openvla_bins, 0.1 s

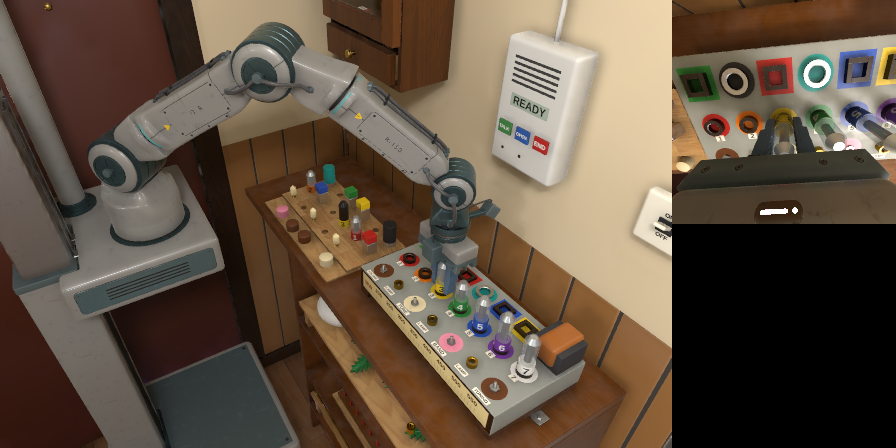R 206 111 968, 5 79 61, 48 51 -71, 25. Base. Camera 776, -5 -79 -61

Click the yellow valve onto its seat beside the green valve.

128 128 128 128 128 128 89 128 128 128
